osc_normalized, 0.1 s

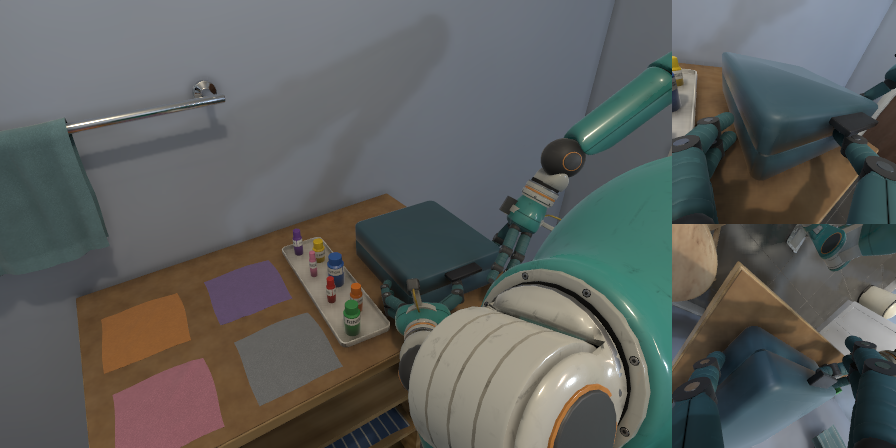R 357 -177 55, 8 54 -84, -67 65 36, 126, tips 0 -75 145, 12 74 146, -12 74 147. L 401 -33 48, 72 -67 -20, -64 -74 21, 108, tips 0 64 145, 12 -62 147, -12 -62 147. Camera -40 427 593, 71 -45 -54, -56 -83 -5

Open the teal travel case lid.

[-0.003, 0.006, 0.000, 0.000, 0.000, 0.000, -1.00, 0.000, 0.000, 0.000, 0.000, 0.000, 0.000, 0.000, 0.000, 0.000, 0.000, -0.004, -0.003, 0.000, 0.000, 0.000, -0.72, 0.000, 0.000, 0.000, 0.000, 0.000, 0.000, 0.000, 0.000, 0.000]
